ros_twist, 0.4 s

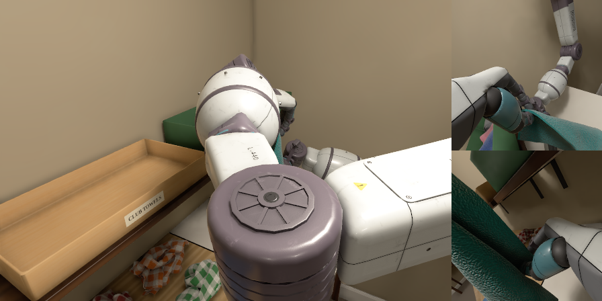R 614 85 978, -47 80 -37, 86 50 0, 0, tips 22 48 154, 30 67 156, 5 63 154. L 577 70 1217, 24 -34 -91, 33 91 -25, 0, tips 23 -49 152, 30 -70 154, 5 -69 153. Base. Camera 200 774 1518, 57 -71 -41, -79 -61 -5

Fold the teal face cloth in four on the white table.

right_twist: {linear: {x: 0.005, y: -0.012, z: 0.003}, angular: {x: 0.00, y: 0.00, z: 0.00}}
right_gripper: {position: 0.000}
right_thumb: {thumb_x: 0.000, thumb_y: 0.000, thumb_z: 0.000}
right_index: {index_x: 0.000, index_y: 0.000, index_z: 0.000}
right_middle: {middle_x: 0.000, middle_y: 0.000, middle_z: 0.000}
left_twist: {linear: {x: 0.000, y: 0.003, z: -0.003}, angular: {x: 0.00, y: 0.00, z: 0.00}}
left_gripper: {position: 0.000}
left_thumb: {thumb_x: 0.000, thumb_y: 0.000, thumb_z: 0.000}
left_index: {index_x: 0.000, index_y: 0.000, index_z: 0.000}
left_middle: {middle_x: 0.000, middle_y: 0.000, middle_z: 0.000}
cmd_vel: {linear: {x: 0.000, y: 0.000}, angular: {z: 0.000}}
